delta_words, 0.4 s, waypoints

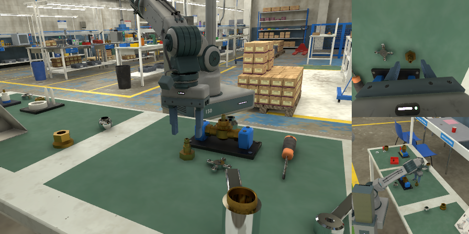R 19 249 621, 1 100 0, -91 1 42, 56. Base. Camera 325, -1 32 95, 100 4 0

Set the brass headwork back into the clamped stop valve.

R down 60 near 1 tipaway 0 B500500500
